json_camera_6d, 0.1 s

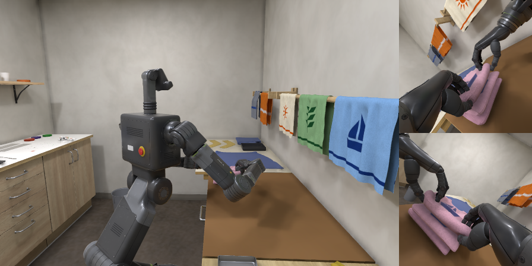R 246 248 1499, -15 71 69, -24 -70 67, 27, tips 15 25 125, 21 67 125, 4 67 125, -13 67 122, -27 69 109. L 112 249 1510, 47 74 48, -65 66 -37, 22, tips 15 -29 124, 21 -66 125, 4 -67 125, -12 -67 122, -28 -69 109. Base. Camera 1390, -1 -98 -18
{"right": {"position": [0.246, 0.248, 1.499], "rotation": [-0.960, 0.059, -0.275, -0.236, -0.700, 0.674], "gripper": 0.027, "thumb": [0.015, 0.025, 0.125], "index": [0.021, 0.067, 0.125], "middle": [0.004, 0.067, 0.125], "ring": [-0.013, 0.067, 0.122], "little": [-0.027, 0.069, 0.109]}, "left": {"position": [0.112, 0.249, 1.510], "rotation": [0.592, 0.136, -0.794, -0.653, 0.658, -0.375], "gripper": 0.022, "thumb": [0.015, -0.029, 0.124], "index": [0.021, -0.066, 0.125], "middle": [0.004, -0.067, 0.125], "ring": [-0.012, -0.067, 0.122], "little": [-0.028, -0.069, 0.109]}, "base": [0.000, 0.000, 0.000]}

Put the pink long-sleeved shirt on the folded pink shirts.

{"right": {"position": [0.247, 0.249, 1.497], "rotation": [-0.959, 0.058, -0.276, -0.236, -0.699, 0.675], "gripper": 0.033, "thumb": [0.015, 0.022, 0.125], "index": [0.021, 0.071, 0.125], "middle": [0.004, 0.070, 0.125], "ring": [-0.013, 0.071, 0.122], "little": [-0.027, 0.073, 0.109]}, "left": {"position": [0.111, 0.248, 1.509], "rotation": [0.593, 0.136, -0.794, -0.653, 0.657, -0.376], "gripper": 0.035, "thumb": [0.016, -0.022, 0.124], "index": [0.021, -0.071, 0.125], "middle": [0.004, -0.071, 0.125], "ring": [-0.012, -0.071, 0.122], "little": [-0.028, -0.073, 0.109]}, "base": [0.000, 0.000, 0.000]}
